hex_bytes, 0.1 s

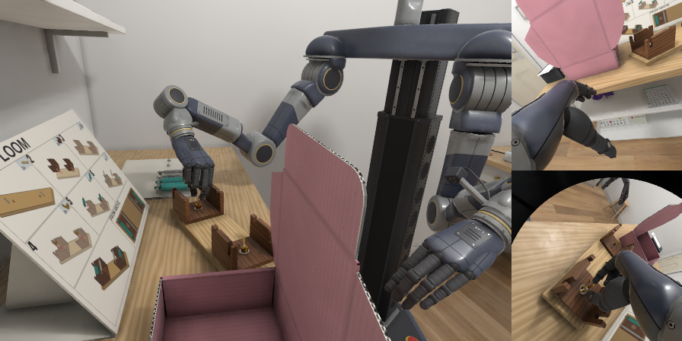R -133 318 699, -8 99 -9, 74 0 -68, 7, tips 15 31 124, 15 62 125, 6 44 75, -9 40 66, -21 39 59. L 273 343 415, -35 93 10, 82 25 51, 96, tips 15 12 123, 21 -106 124, 4 -106 125, -13 -107 122, -28 -104 102. Base. Camera 391, 1 34 94, 100 -3 0

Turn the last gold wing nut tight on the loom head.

80880284A8167FF8B6EF1800800800800800800800800800800800800800800800800800800800800800000800800800800800800800800800800800800800800800800800800
